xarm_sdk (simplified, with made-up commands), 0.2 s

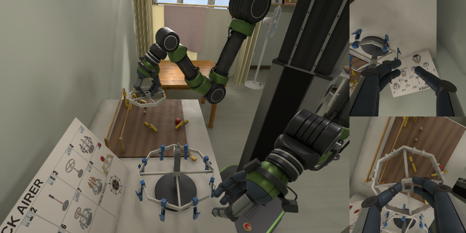R 478 -373 257, -2 -20 -98, -99 12 0, 19, tips 0 -18 145, 12 17 146, -12 17 146. L 630 153 258, 42 -42 -81, 88 42 23, 28, tips 0 23 145, 12 -22 147, -12 -22 146. Base. Camera 869 262 662, -53 -61 -58, -77 64 3
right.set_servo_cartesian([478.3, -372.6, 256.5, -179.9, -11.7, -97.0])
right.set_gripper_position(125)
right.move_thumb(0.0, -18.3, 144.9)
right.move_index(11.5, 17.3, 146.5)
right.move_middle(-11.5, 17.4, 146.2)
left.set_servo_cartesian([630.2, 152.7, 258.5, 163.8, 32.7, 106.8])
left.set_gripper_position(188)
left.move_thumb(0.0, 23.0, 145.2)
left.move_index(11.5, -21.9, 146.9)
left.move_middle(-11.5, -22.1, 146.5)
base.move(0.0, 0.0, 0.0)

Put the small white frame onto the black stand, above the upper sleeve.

right.set_servo_cartesian([525.3, -319.2, 290.7, -179.5, -11.5, -87.1])
right.set_gripper_position(25)
right.move_thumb(0.0, -4.0, 139.4)
right.move_index(11.5, 3.4, 141.9)
right.move_middle(-11.5, 4.5, 141.7)
left.set_servo_cartesian([630.0, 153.1, 258.6, 163.8, 32.7, 106.8])
left.set_gripper_position(185)
left.move_thumb(0.0, 22.5, 145.1)
left.move_index(11.5, -22.5, 146.8)
left.move_middle(-11.5, -21.4, 146.3)
